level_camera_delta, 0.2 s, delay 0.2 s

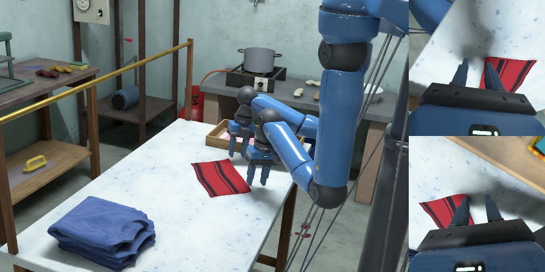R 158 725 1547, -9 99 -6, 97 10 23, 37. L 208 723 1334, -9 100 3, -97 -8 -24, 38. Base. Camera 759, 2 39 92, 100 -5 0

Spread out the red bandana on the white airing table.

R502483490497522502511 L481483498501522503510 B500500500
